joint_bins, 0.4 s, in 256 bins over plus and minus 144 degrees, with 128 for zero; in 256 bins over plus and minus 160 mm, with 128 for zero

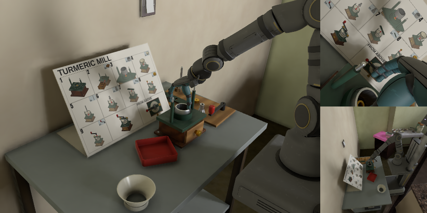R joints 42 12 48 124 -43 17 43, 490 25 137, -4 1 -100, 100 -3 -4, 68, tips 13 -1 105, 17 79 106, 3 80 106. Torso joints 537. Base. Camera -28 766 640, 55 -67 -50, -76 -65 5

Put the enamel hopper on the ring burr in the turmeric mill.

113 135 128 118 124 145 143 161 128 138 128 128 119 128 128 119 128 128 128 128 128
